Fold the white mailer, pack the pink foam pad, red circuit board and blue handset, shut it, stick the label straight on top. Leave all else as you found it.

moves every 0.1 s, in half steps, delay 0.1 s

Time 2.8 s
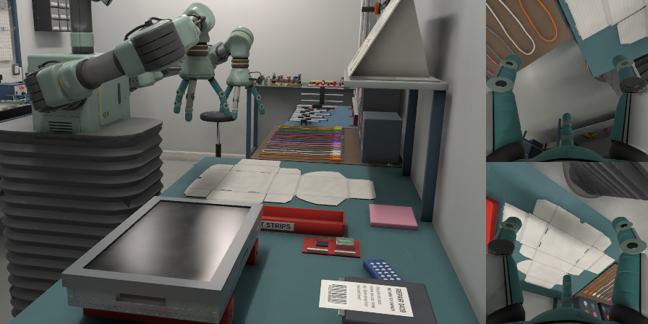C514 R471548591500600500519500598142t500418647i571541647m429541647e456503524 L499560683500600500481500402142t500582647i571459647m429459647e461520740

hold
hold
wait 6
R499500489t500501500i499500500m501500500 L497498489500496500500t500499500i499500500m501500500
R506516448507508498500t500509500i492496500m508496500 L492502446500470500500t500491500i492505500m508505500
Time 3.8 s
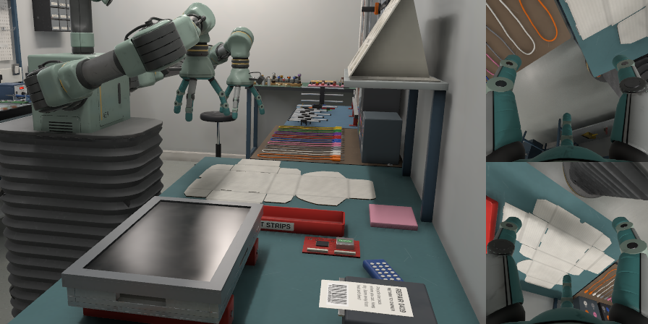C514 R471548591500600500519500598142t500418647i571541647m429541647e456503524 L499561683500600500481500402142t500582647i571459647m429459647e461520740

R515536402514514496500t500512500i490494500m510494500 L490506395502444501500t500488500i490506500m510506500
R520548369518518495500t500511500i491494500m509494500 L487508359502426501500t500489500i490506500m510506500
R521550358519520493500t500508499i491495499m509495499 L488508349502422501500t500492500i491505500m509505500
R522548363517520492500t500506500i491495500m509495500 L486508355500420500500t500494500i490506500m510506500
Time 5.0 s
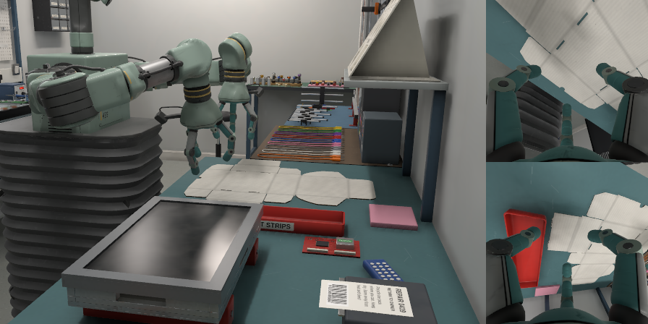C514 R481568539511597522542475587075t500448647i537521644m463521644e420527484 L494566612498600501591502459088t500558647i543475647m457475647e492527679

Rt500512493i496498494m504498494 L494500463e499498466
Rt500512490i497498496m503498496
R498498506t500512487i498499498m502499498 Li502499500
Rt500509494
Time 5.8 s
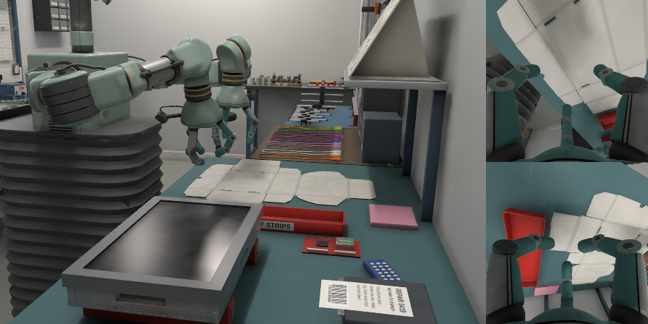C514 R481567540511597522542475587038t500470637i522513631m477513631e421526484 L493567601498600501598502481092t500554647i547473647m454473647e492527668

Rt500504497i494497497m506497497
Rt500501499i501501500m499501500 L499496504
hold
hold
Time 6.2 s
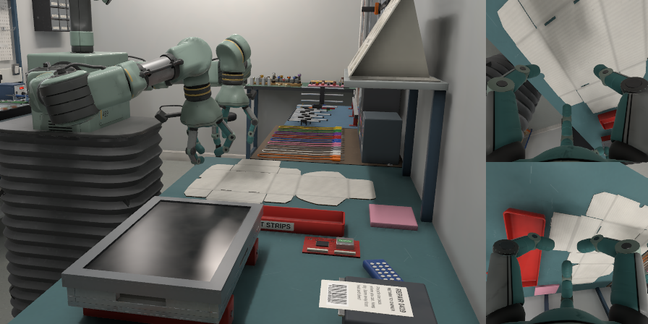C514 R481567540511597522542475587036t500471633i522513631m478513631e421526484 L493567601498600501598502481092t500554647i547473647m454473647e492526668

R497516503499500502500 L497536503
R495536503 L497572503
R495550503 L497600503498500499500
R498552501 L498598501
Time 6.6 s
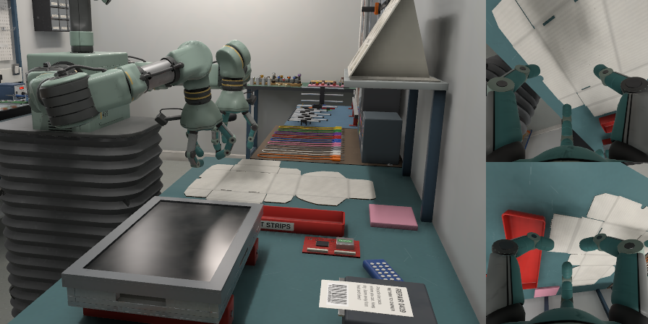C514 R480570540510597522542476587043t500470632i525515632m475515632e421527484 L493573601498600501598502481092t500554647i547473647m454473647e492531669

R498552501 L497590503
R495550503 L497578503
R495552503 L497560503
R496550501 L497544503e494540498
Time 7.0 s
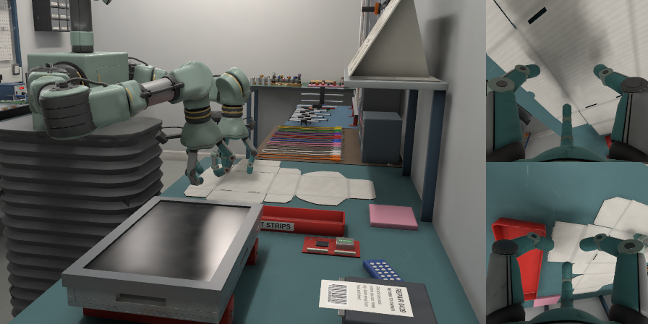C514 R480581540510597522542476587043t500470632i525515632m475515632e420533484 L493591601498600500598502481092t500554647i547473647m454473647e491543671

R496532501 L499534502
L497542503t500501500
L499542504m499499500
R506498502 L499542504t500501500i499500502m499499501
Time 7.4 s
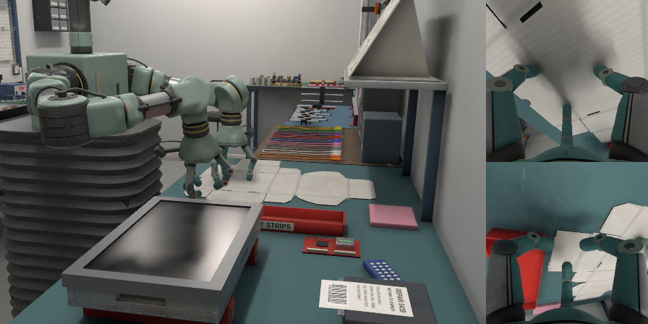C514 R479587540510597522542476587043t500470632i525515632m475515632e419537484 L493595601500600499598500481092t500554646i548473645m454473646e491547671

hold
hold
L497542503m498500502
Lt500502501i499501503
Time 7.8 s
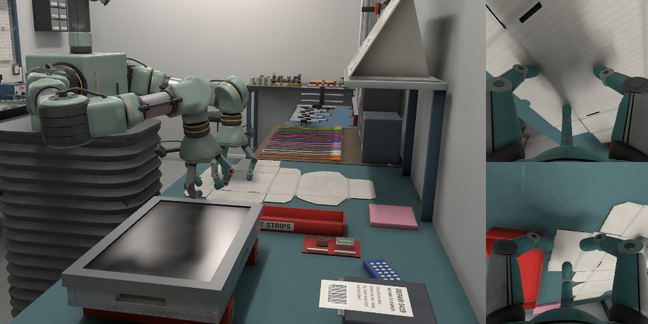C514 R480587540510597522542476587043t500470632i525515632m475515632e419537484 L493595601499600500598500482092t500554646i548473645m454473646e491547670

hold
R502498501 Lm498500502
Li498500503
Lt500502501i498500503m497500502
Lt500502502
Lt500503502m497499503
Li498500503
R504514501500506500500 Lm496499502
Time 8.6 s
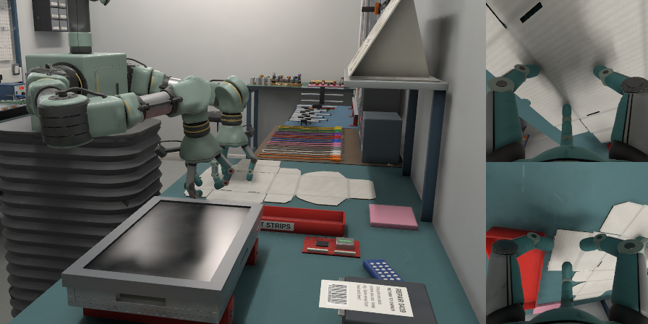C514 R480587540510597522542476587043t500470632i525515632m475515632e419537484 L493595601499600500598501482092t500554647i548473646m454473646e491547670

R507542504500514500500 L497542503
R507558506500514500500 Lt500501500i496502501m502502500
R505554505 Lt500496499i492505499m507505499
R502534507500500500500 Lt500492499i487507499m512507499
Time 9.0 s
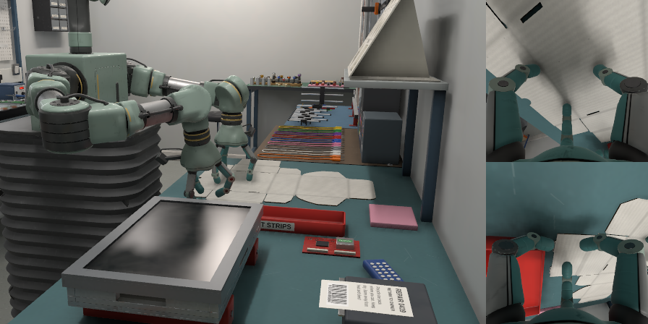C514 R480594540512597521548476585043t500470632i525515632m475515632e419540484 L493594601499600500598501481092t500554647i547473647m454473647e491547670

R503514513 Li489506500m510506500
R503502518 Lt500494500i491504500m507504500
R503502518t500501501 Lt500496500i493503501m505503500
R503502518 Lt500497500i495503501m503502500
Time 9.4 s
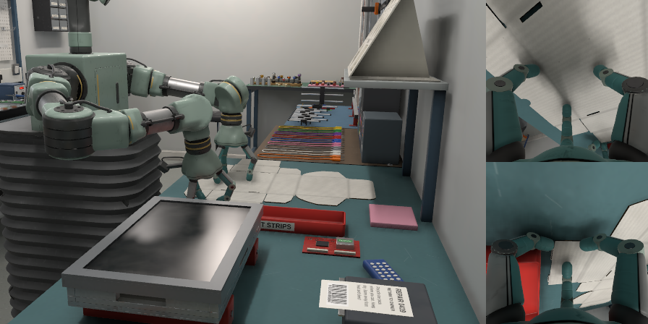C514 R481597542512597521548476585043t500470632i525515632m475515632e421542485 L493595601499600500598500482092t500554646i548473645m454473646e491547670

R504504522 L497538503t500498501i496502502m502502501
R504502522 Lt500499501
R501500517t500506500 Li497501502m501501502
R500494515t500509499
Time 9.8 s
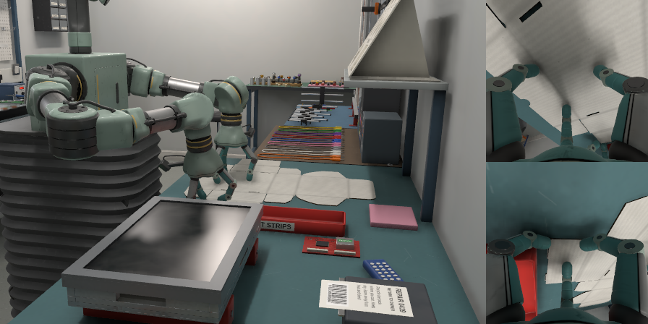C514 R482597543512597520548477585046t500465633i525515632m475515632e422542486 L493595601500600500598500482092t500553646i548473645m454472645e491547670

R498488514t500510499 Lt500500501m500501502
R500480515t500512497
R500470516t500514496 Li498501502
R500464521t500516494
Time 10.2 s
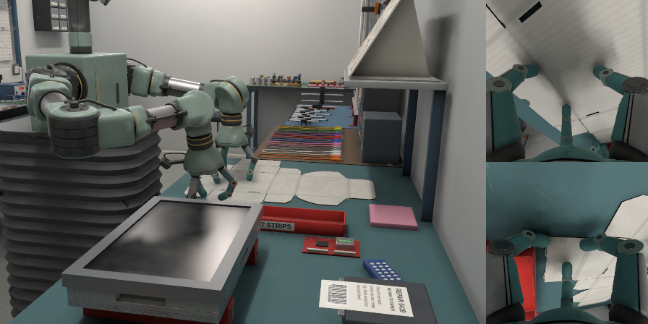C514 R482595544512597520548477585048t500463636i525515632m475515632e423541486 L493595601500600500598500482092t500553646i548472645m454472645e491547671

R503462528t500517493
R503464534t500518493
R505464541t500518492
R505476541t500518493e523486513 Lm499501501
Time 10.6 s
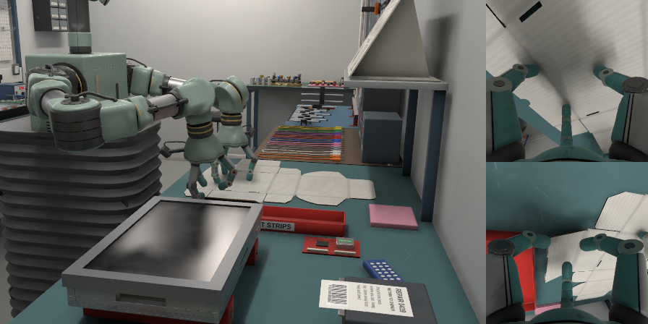C514 R482588545512597520548477585046t500465634i525515632m475515632e424538487 L493595601500600500598500482092t500553646i549473645m455472646e491547671

R505492533t500516495
Rt500508500
R503502503t500494504
Rt500489505
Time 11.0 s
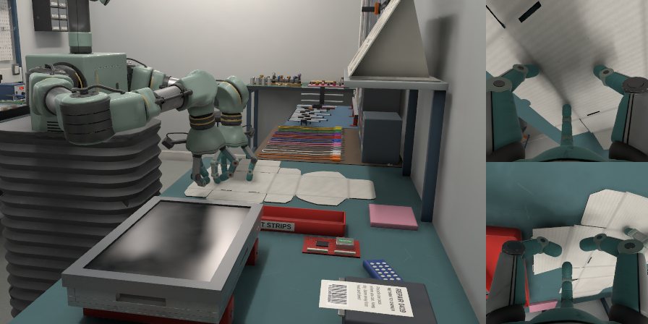C514 R483585551511597521547476585034t500483627i525515632m475515632e428536489 L493595601500600500598500481092t500554646i548472645m454473646e491547670

Rt500489504
Rt500494502
R501498502498498501500t500493503i506503505m494503505
R502500501495496503500t500491509i510506512m490506512
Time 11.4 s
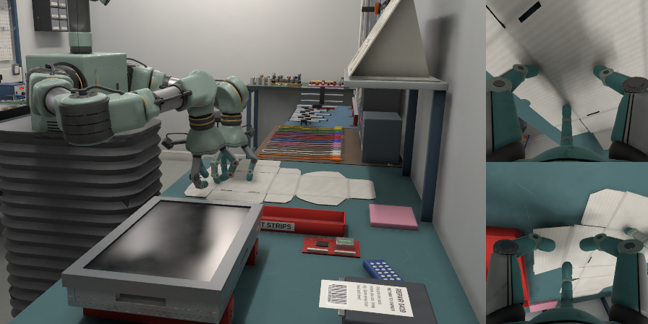C514 R482585550512597521548476585042t500472632i525515632m475515632e427536488 L493595601500600500598500481092t500554646i548472645m454473645e491547670

R502500501493494502500t500479514i518510513m482510513
R501502502493494504500t500476510i522512508m478512508
R501502502493494504500t500480505i517510503m483510503
R501502502493492504500
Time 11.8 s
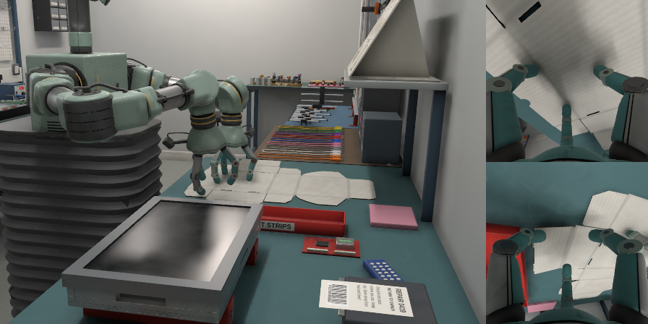C514 R482585550510598518546479586075t500455644i540523645m460523645e429535489 L493595601500600500598500481092t500554646i548472645m454473645e491547670

R501500502493492502500
R501500502493492504500t500497499
R502500501493494504500t500498500
R504502501493494504500
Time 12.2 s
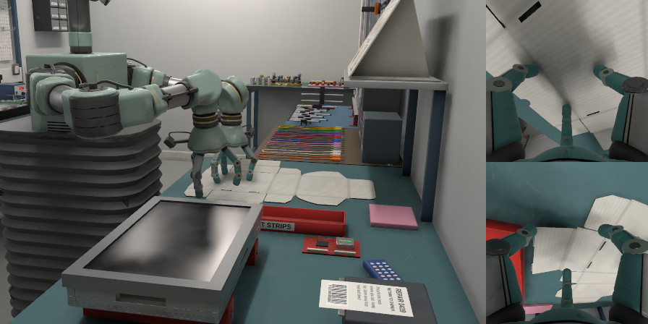C514 R482586550507599514541485590105t500440647i553531647m447531647e432533491 L493595601500600500598500481092t500554646i548472645m454473645e491547670

R504502501493494502500
R501502502491494502500
R501502502491492504500
R501502502493492504500
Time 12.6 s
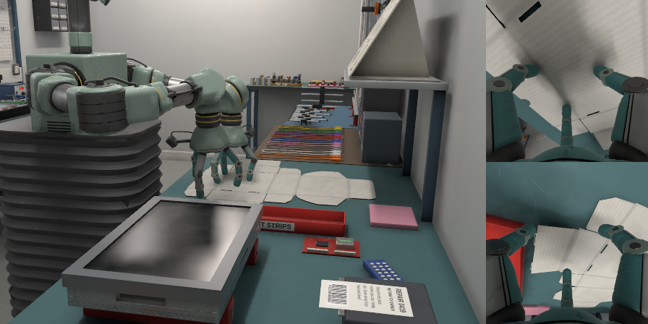C514 R483586550505599510538489592106t500439647i553531647m447531647e434532492 L493595601500600500598500481092t500554646i548472645m454473645e491547670

R501500502493494504500
R502500501493494504500
R502502501493494504500
R502502501493492502500
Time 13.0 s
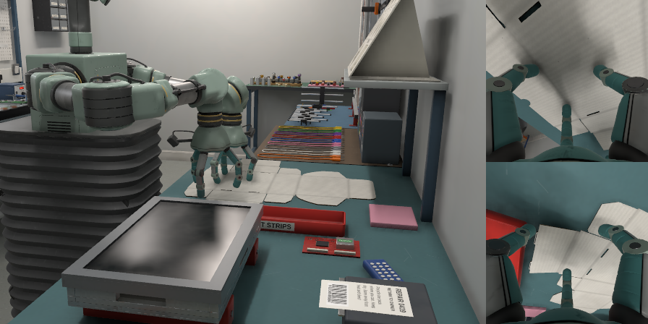C514 R483587550501600504534496594106t500439647i553531647m447531647e437530495 L493595601500600500598500481092t500554646i548472645m454473645e491547670

R501502502493494502500
hold
hold
hold
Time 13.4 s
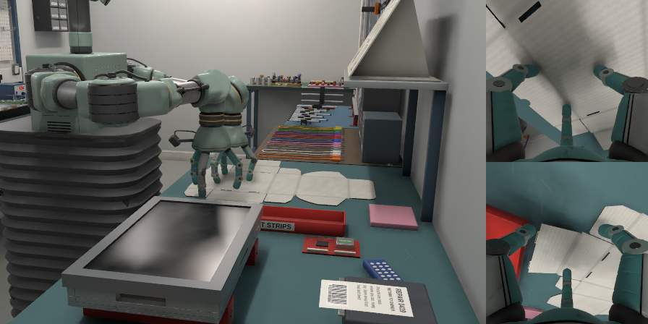C514 R483587550500600500530500595106t500439647i553531647m447531647e439529496 L493595601500600500598500481092t500554646i548472645m454473645e491547670

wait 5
R499514502
R499526502
R501536498
R501534498
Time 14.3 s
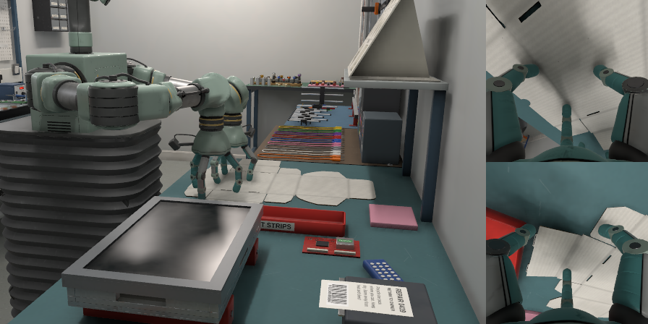C514 R483590550500600500530500595107t500439647i553531647m447531647e439530496 L493595601500600500598500481092t500554646i548472645m454473645e491547670

R502524507
R505508520
R505492520
R504482516
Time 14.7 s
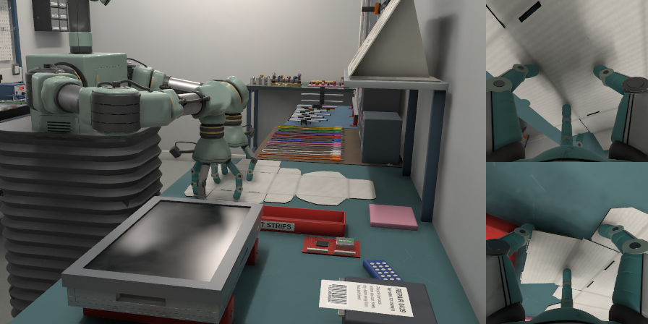C514 R483594551500600500530500595108t500436647i553531647m447531647e439533497 L493595601500600500598500481092t500554646i548472645m454473645e491547670

R503476513
R503474513t500505500
R504472516
R503472518t500506500
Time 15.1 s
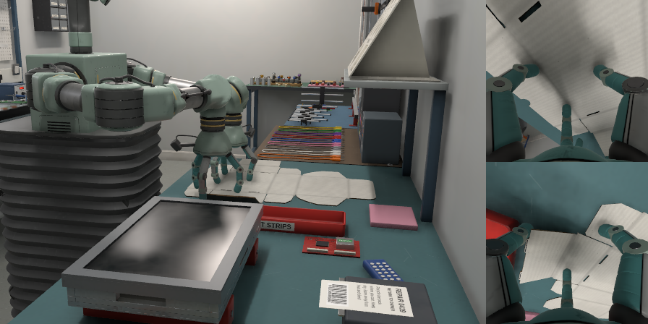C514 R483590553500600500530500595108t500436646i553531647m447531647e441531498 L493595601500600500598500481092t500554646i548472645m454473645e491547670

R505474518
R505476518
R504484514t500504501
Rt500504501
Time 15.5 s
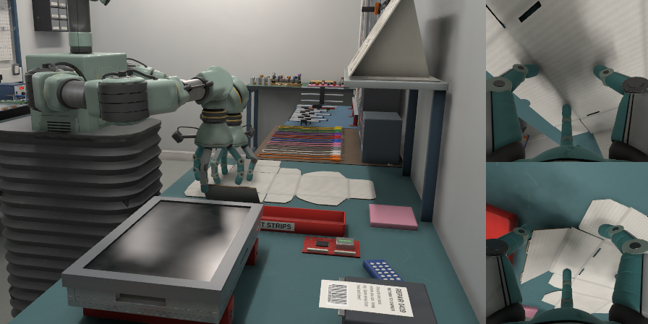C514 R484586556500600500530500595107t500438646i553531647m447531647e443529500 L493595601500600500598500481092t500554646i548472645m454473645e491547670

hold
hold
Rt500504500
hold
hold
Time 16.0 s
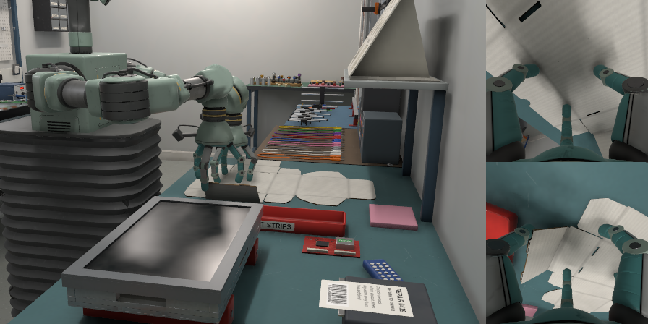C514 R484585556500600500530500595107t500439647i553531647m447531647e443528500 L493595601500600500598500481092t500554646i548472645m454473645e491547670

R501486498
R500474494
R499466489t500503501
R499468489
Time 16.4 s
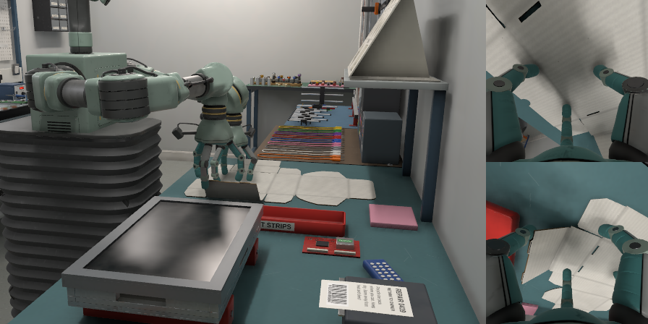C514 R484583556500600500530500595105t500440647i553531647m447531647e443527500 L493595601500600500598500481092t500554646i548472645m454473645e491547670

R498478493t500500501
R501490498t500499500
Rt500497499
hold
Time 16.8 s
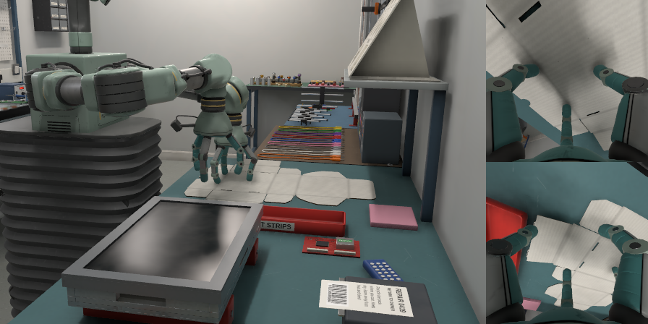C514 R483579554500600500530500595105t500441648i553531647m447531647e441524499 L493595601500600500598500481092t500554646i548472645m454473645e491547670

hold
R483492518499492498500t500508500i493496500m507496500 L493504504t500500501
R463486535499486496500t500512500i489494500m511494500 L496476505t500502500i499500501m498499501
R451482549498482493500t500511500i489494500m511494500 L540472511499500502500t500502500i501499501m497498501
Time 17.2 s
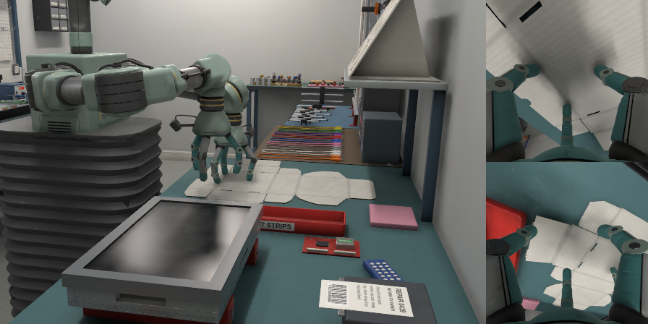C514 R482578556501600500528500596098t500444647i550529647m450529647e441524499 L493595601499600500598501481092t500555647i548473646m454474646e491547670

R446480553498482493500i490494499m511494499 L592476519t500502500m497498500
R452484559496480493500t500503500i490494494m510494494 L624488524i502499500m498499500
R465488565498478493500t500503500i490494491m510494491 L630494524t500501500
R481496569498478493500t500509494i488493488m511493488 L630496524e501482473
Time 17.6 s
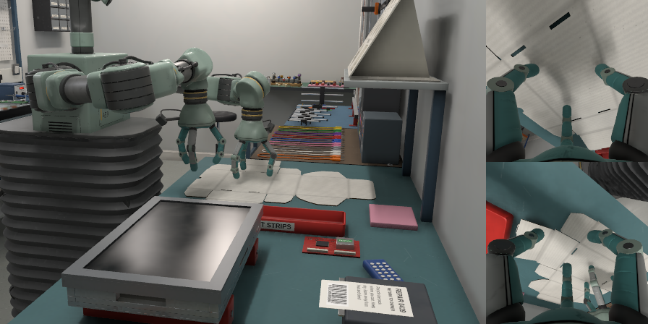C514 R474576564505600498517501599074t500452647i538522645m463522645e444522501 L507591603498600500598502481097t500556647i549472647m451472646e491541671

R493500571496480493500t500512490i495497494m504497494 L619500521
R501504571496482493500t500512488i497498495m503498495 L575516515
R505504570495482495500t500510493i501500500m500501500 L528534506
R507506571497482495500t500506501i495497498m506497498 L498544501
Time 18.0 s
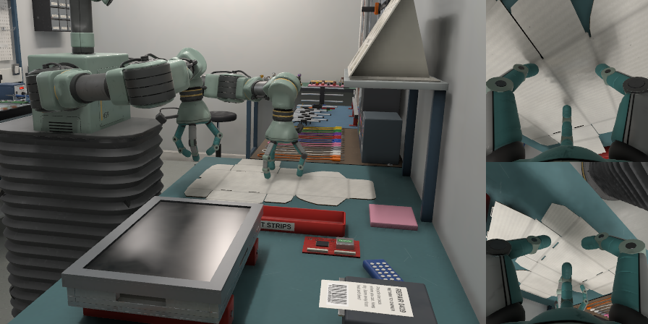C514 R472576579511599497502503600049t500466635i528516634m472516634e452521511 L529593607498600500598502481098t500557646i549472647m451472646e492538667

R509506571496482493500t500496504i498499499m502499499 L494542500
R512508570496482493500t500498499 L494542500
R515510566495482495500t500501495
R515510566497482495500t500504496 Lt500500501i499499502
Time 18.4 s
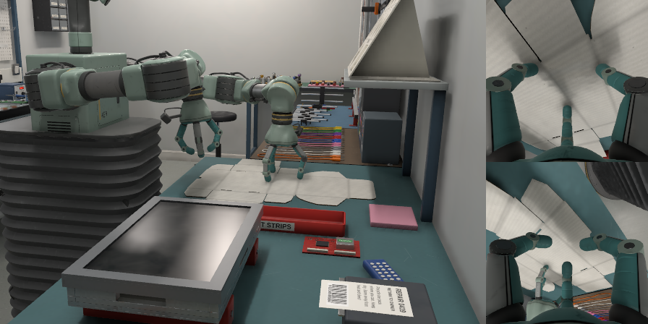C514 R473577592516599495490506599045t500467636i526515633m475515633e460520524 L529595607500600500598500481098t500557646i550472645m451472645e491540666

R514510568497482495500t500504498i493496496m507496496 Lm499499502
R512508568498482493500t500501500i500500499m500499500
R514506568496480493500t500503498i496498499m504498499 Li499499503
R516500575496480493500t500499500i503502502m497502502
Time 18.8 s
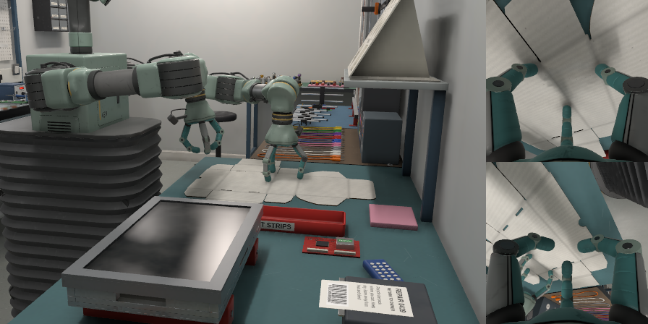C514 R476579605520598495479509597038t500471633i523513631m477513631e466520537 L530595607500600500598500481098t500556646i550472645m451471646e491540666

R513504578496480493500t500499500 Li498499503
R497546549
R480592513 Lt500502501m499500502
R481592493 Lm499499502
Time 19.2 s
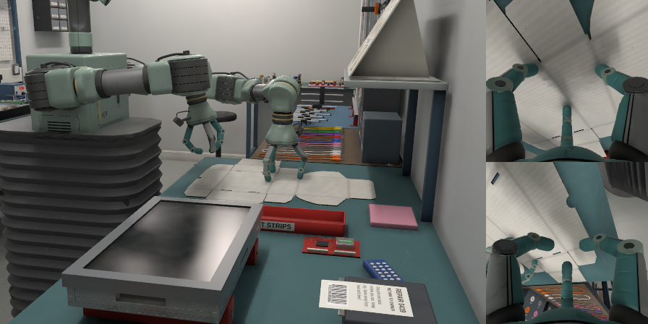C514 R477584617524597495469513594042t500470633i525515633m475515633e469520550 L530595607499600500598501481098t500557647i550472646m451472646e491540665

R494562492502502501500
R503538497
R505532497 Lm498499501
R509520496
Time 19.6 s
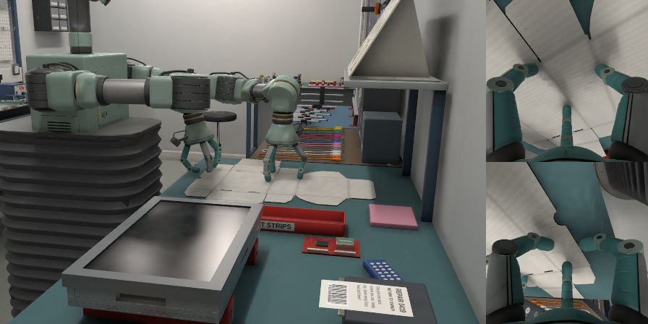C514 R475596616524597495470512595042t500470633i525515633m475515633e470531550 L530594607499600500598501481097t500556647i550472647m451471647e491540666

R516506496 Lt500503500
R522502496 Lm498499501
R524502494
R527502493i502501502
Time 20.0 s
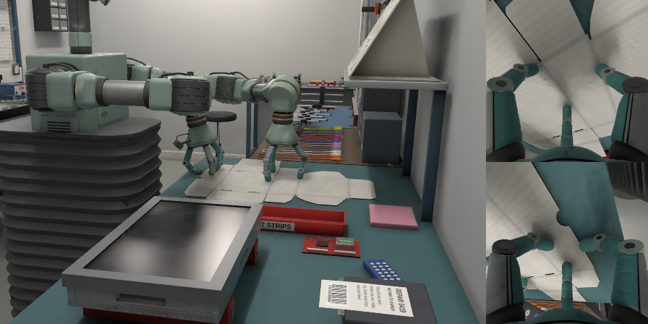C514 R478598616524597495470512595043t500470633i526515631m475515633e470532549 L530594607499600500598501481097t500557647i550472647m451472647e491540665

R531504492 Lt500503500
R525502492i497498502
R518498495i493496502 Lt500502499
R514500496499500498500i490494501 Li498497501m497497500
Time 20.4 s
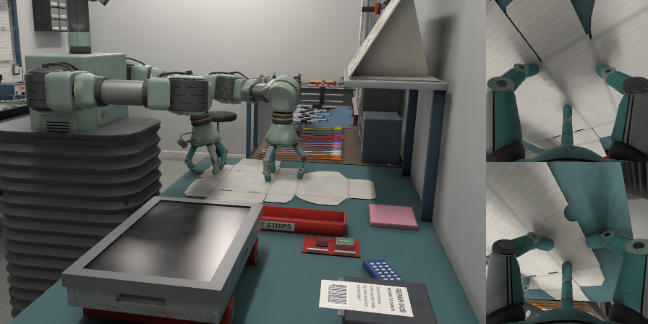C514 R480597615522597496469511594049t500470633i533519632m475515633e470532548 L529594607499600500598501481098t500557647i550473647m451473647e491540665

Ri488493500
Ri485491499
Ri484490498 Lm497497501
Ri483490497 Lt500501501i498497502
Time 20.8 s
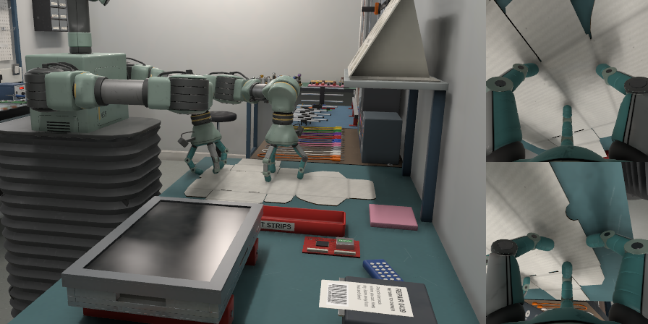C514 R480596615522597495469511594049t500470633i534520635m475515633e470531548 L529595607499600500598501481098t500558646i550472646m451472646e491540665

R514500496i482489496 Lm497496501
R514490496500502494500i481488495 Li498496502
R518478495498502491500i480487493
R520466495499502489500i478487491
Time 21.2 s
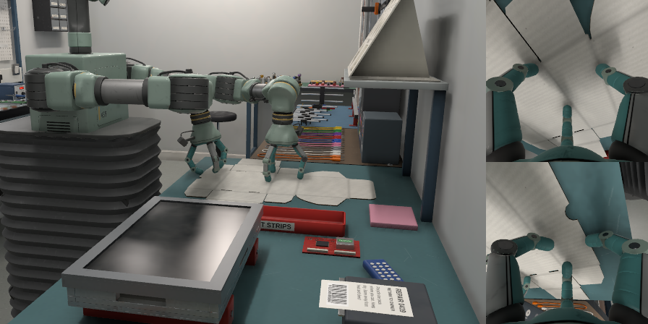C514 R480595615523597495469512594049t500470633i534520637m475515633e470531548 L530595607499600500598501481098t500557646i550472646m451472646e491540665

R526458495499500489500i476486489
R535456493499500489500i475485487
R551456489499502487500i473485486 Lm497495502
R568456486498502485500i472484484
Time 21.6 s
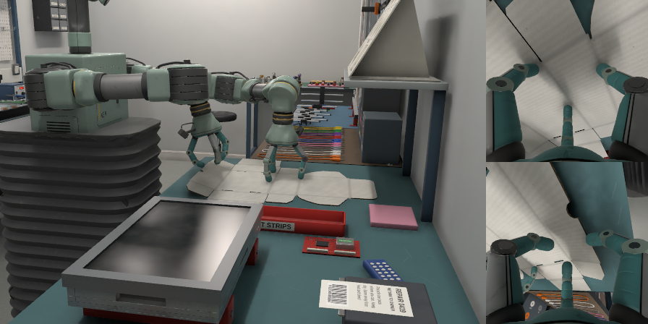C514 R482588615527596494469514594050t500470633i535519637m475515633e470525549 L530595607499600500598501481098t500559647i549473646m450473646e491540665

R551454489i471484484e494456498
R500456500500502494500i474486486 Lt500498500i498492501m499493501
R440482512501500502500i497500501 Lt500497501m500494501
R414520518502500507500i513508509 Lt500498501i498494502
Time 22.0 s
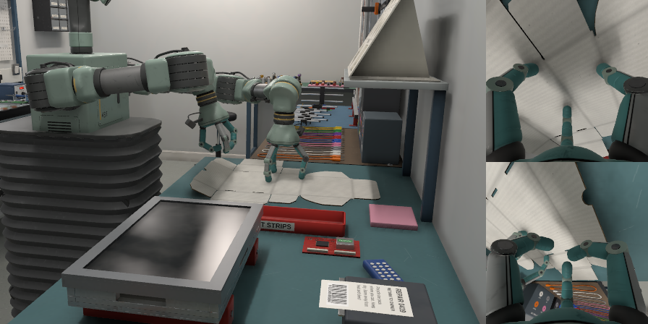C514 R486580614531595494471515594029t500470633i508504621m475515633e469518548 L530595607499600500598501481100t500558646i550472646m448470647e491540665

R430566514501500511500i517510511 Li497498501m500498500
R462596508501500511500 Lt500495500i493503501m505502500
R502578501i507504503 Lt500490499i489506500m510505500
R540528492 Lt500489499i488506500m512506500
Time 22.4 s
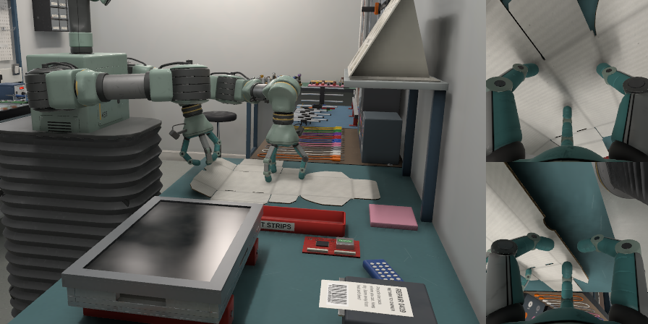C514 R475590616526596495470513594040t500470633i522513632m475515633e470525551 L530595607500600500598500481101t500559647i550472646m448471646e491540665

R553474488499500496500 Lt500490500i490504501m510505501
R543442489498500491500 Lt500494500i492503501m508503501
R535434493498500491500 Lt500496500i494501501m506502501
R542440491498500491500 Lt500497500i495500501m505501501
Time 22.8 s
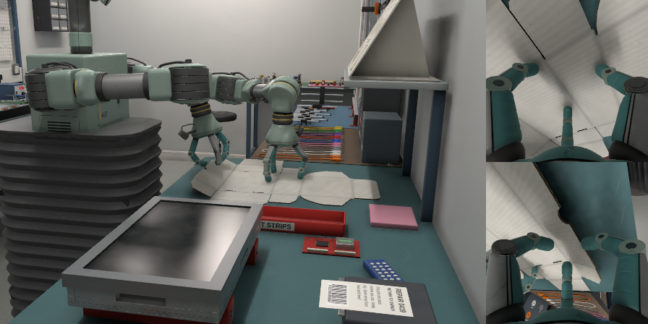C514 R482590615527596494470514594044t500470633i527516633m475515633e470525549 L530595607500600500598500481099t500557646i550473645m448472646e491540666

R555454488499500489500i497498499 Lt500498501i496500502m504500501
R566468487497500489500i496498498 Li497499502
R573484485497500489500i494496498 Lm503500501
R575502484497500489500i494497499 Lt500499501
